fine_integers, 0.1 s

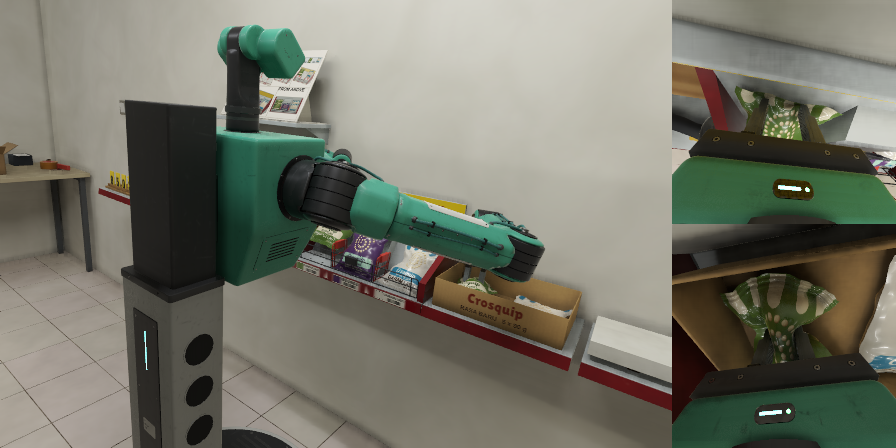R 648 -376 7, -11 0 -99, 4 -100 -1, 29. L 699 151 129, 27 0 -96, 1 -100 0, 44. Base. Camera -554 -712 496, 78 57 -26, 60 -79 8
64847,-37559,680,-31299,-567,1741,2903,69892,15106,12913,31124,118,4201,4442,0,0,0

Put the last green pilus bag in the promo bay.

64639,-37617,3202,-31298,-574,1758,2104,70054,15109,12935,31107,143,4295,4448,5,-6,-3
